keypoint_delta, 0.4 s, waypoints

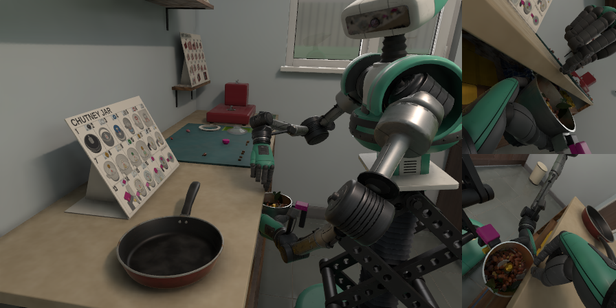R 126 429 961, 0 100 0, 1 0 -100, 0, tips 15 38 124, 16 56 126, 7 43 74, -10 40 66, -22 39 60. L 162 523 964, 36 6 93, 93 0 -36, 96, tips 11 8 124, 21 -112 120, 3 -107 125, -13 -103 122, -28 -102 104. Base. Camera 1244, 1 32 95, 100 -3 0

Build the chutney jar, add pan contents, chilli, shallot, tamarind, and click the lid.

R501503501500499500500499500t502496501i500500500m500500500r500500500l500500500 L500499500492500503508500497t504466503i500518505m501516501r501505501l500500501 B500500500
